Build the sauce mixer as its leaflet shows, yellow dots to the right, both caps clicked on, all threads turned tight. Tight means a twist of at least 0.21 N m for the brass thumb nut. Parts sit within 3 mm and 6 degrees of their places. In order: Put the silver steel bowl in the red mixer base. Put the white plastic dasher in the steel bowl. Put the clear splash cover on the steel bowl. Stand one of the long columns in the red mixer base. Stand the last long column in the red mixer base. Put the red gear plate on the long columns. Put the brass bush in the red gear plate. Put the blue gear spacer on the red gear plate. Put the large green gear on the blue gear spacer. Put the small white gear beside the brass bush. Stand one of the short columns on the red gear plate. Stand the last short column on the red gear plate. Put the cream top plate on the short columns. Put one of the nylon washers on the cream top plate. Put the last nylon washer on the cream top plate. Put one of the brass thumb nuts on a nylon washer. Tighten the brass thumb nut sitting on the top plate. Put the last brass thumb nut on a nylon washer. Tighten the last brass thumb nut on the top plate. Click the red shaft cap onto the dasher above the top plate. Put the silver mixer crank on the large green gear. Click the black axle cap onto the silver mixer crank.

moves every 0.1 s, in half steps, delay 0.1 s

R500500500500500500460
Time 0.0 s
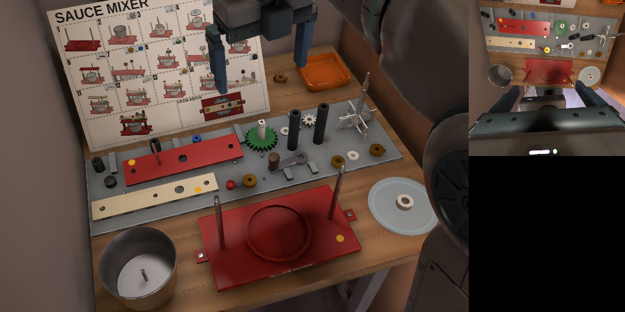C551 R507599366500600500591500542110e540548285

R495498496500498500460
R487494491499496502460
R472514481497492503460
R455552470497488503460
R445578463497486503460
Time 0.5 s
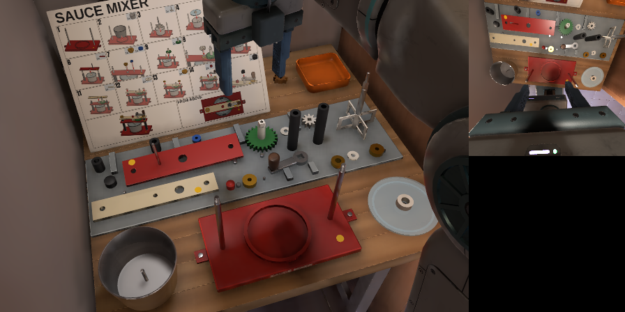C551 R501603362499600499588502547056e540548284

R445584463496486505471
R445584463496486505500
R446584465496486505500
R445584463496486505500
R446586465496486505500
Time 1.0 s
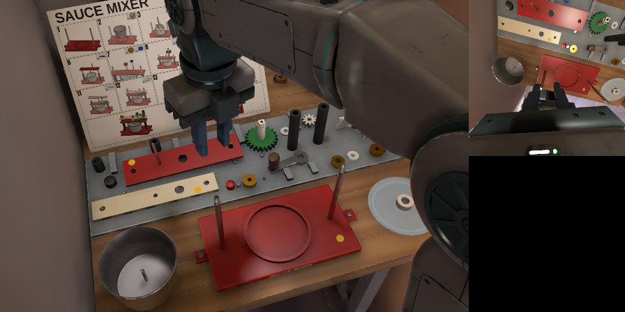C551 R486626352496600495581507558027e537548285

R446586465498486506500
R448586466498486506500
R450586466498486506500
R450586466498486506500
R458574472499488504500
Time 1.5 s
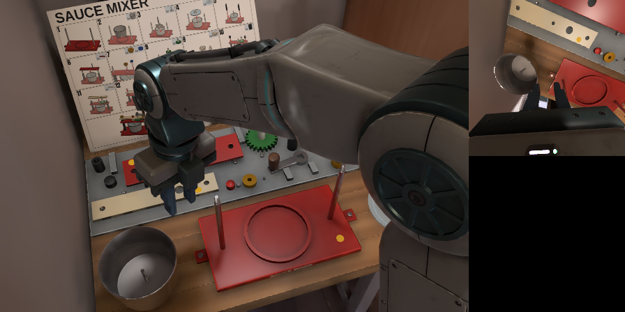C551 R472650343492599491572512568027e530550293

R470556480499492504500
R485534490
R495512496
hold
hold
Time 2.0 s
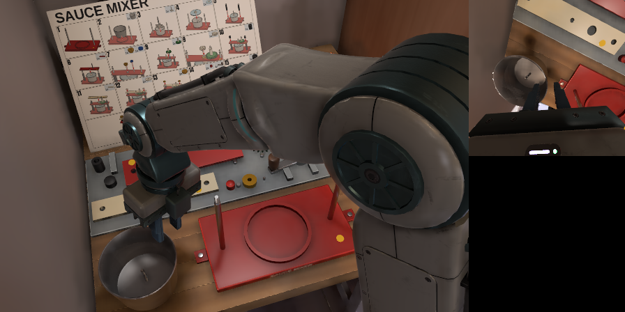C551 R467658340490599491570513570027e527552296

R500504500
R497526500498498499500
R496546499500498497500
R494546498
R497530495
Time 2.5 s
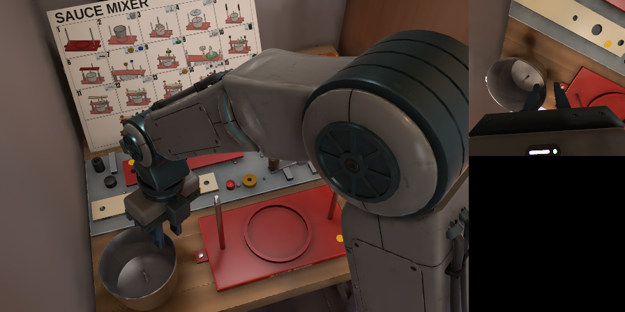C551 R466666340492599490569513571027e524554300

R500514497
hold
hold
R502500501500500500473
hold
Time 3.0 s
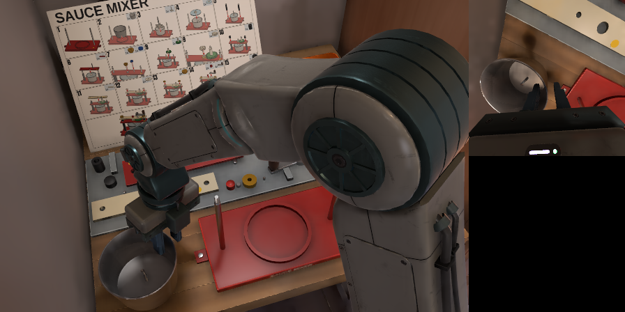C551 R466668340492599490569513571022e523554301

R500500500
hold
hold
hold
R500474500
R501448498
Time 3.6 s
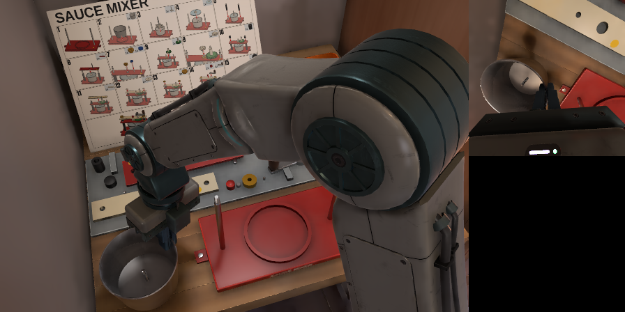C551 R466666340492599490569512571004e524554300

R516422490
R534410482
R557420470
R576442463
R592462466
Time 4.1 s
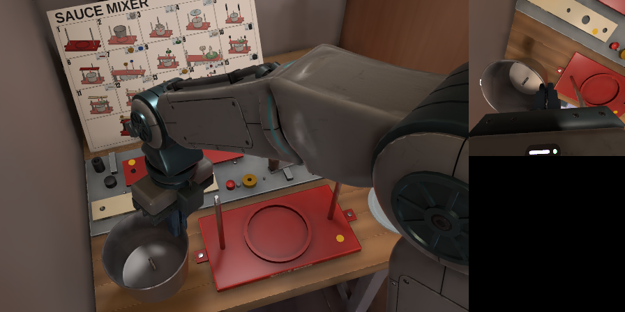C551 R478647334492599491569512571004e536548282

R600478475
R604494492
R606504509
R602514532
R592522552
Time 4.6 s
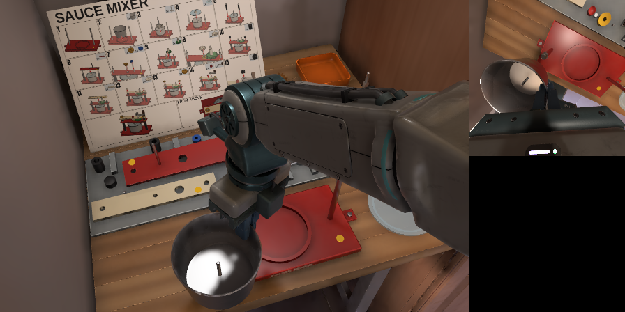C551 R505645333491599491569513571004e545547269

R578528569498500499500
R568530581
R557532588
R545532589
R533530573
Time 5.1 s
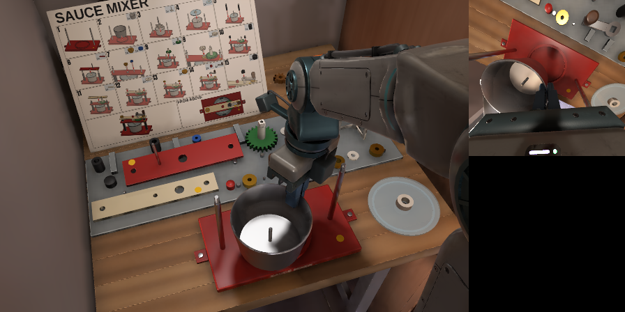C551 R523653354492599490569513571004e542548287

R520524551
R509512526
hold
hold
hold
